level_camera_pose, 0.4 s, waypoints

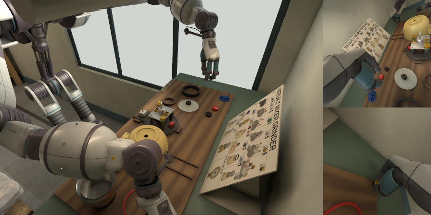R -21 581 142, -27 94 -22, 63 0 -78, 1, tips 21 42 153, 24 73 155, 9 54 88. L 220 434 813, 0 100 1, -27 -1 96, 27, tips 21 -34 153, 34 -81 155, 9 -82 154. Base. Camera 629, -1 62 78, 100 2 0
R495645286473594478563500422001t500500500i500500500m500500500 L555608453500600501473499596027t500500500i500500500m500500500 B500500500

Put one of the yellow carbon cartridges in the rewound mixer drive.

R495622286473594479563500422001t501510497i501490497m500500494 L555608453499600501472499596027t500500501 B500499500
